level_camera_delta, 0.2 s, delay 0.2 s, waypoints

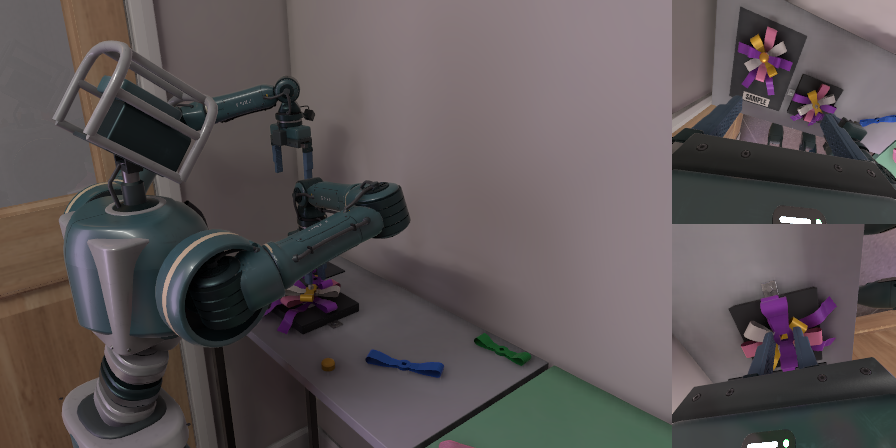R -73 576 1185, -1 100 0, -80 -1 -60, 26. L -126 373 1389, 0 100 1, 68 1 -73, 110. Base. Camera 689, -1 35 94, 100 4 0

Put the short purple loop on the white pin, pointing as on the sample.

R486505540501494499496 L500500500499500500500 B500500500
